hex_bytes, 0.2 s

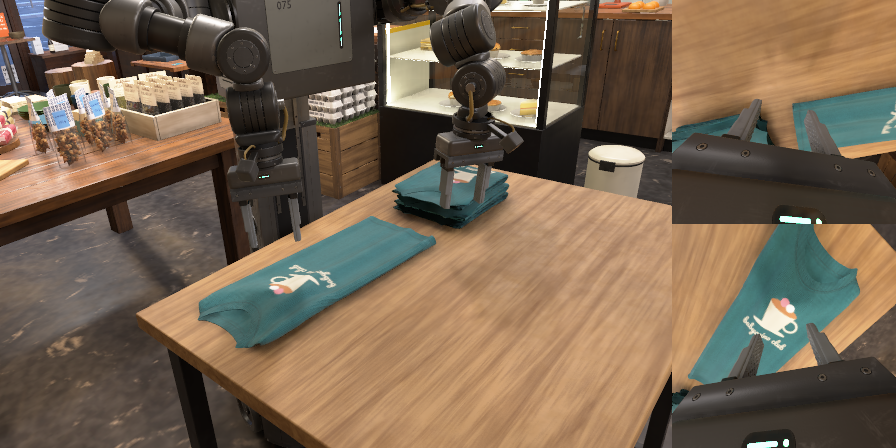R -124 403 794, 6 99 -12, -99 5 -12, 61. L 204 403 905, -8 100 4, -93 -6 -36, 61. Camera 509, -3 44 90, 100 6 0

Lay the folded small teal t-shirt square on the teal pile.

7357C77F882582E6A572B83D7BF7FE80081D643731
